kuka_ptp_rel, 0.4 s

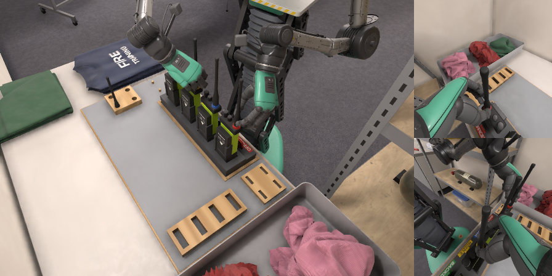R joints 54 17 -62 70 90 -90 -37, 391 -1 230, -46 -18 -87, -7 98 -17, 15, tips 15 31 124, 24 60 126, 6 62 125, -10 40 66, -22 39 60. L joints -1 22 -16 123 -3 -86 91, 441 194 231, 30 -38 -87, -55 -82 17, 16, tips 15 -30 124, 24 -61 125, 6 -60 125, -10 -40 66, -21 -39 59. Torso joints 455. Base. Camera 888 441 786, -48 -39 -79, -63 78 0

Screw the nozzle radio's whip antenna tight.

R: PTP_REL {A1 4.23, A2 -7.88, A3 -3.57, A4 -10.10, A5 -0.59, A6 -8.88, A7 -17.11}
R: GRIP(0.0)
R: SET_thumb({thumb_x 1.2, thumb_y 13.0, thumb_z -4.8})
R: SET_index({index_x -1.8, index_y -4.9, index_z -2.4})
R: SET_middle({middle_x 0.0, middle_y -9.2, middle_z -1.8})
R: SET_ring({ring_x 0.0, ring_y 0.0, ring_z -3.1})
R: SET_little({little_x 0.8, little_y 0.0, little_z -3.1})
L: PTP_REL {A1 2.48, A2 -7.36, A3 -3.16, A4 -3.31, A5 -12.80, A6 -8.62, A7 11.37}
L: GRIP(11.1)
L: SET_index({index_x 0.1, index_y 5.9, index_z 0.2})
L: SET_middle({middle_x 0.0, middle_y 1.9, middle_z 0.2})
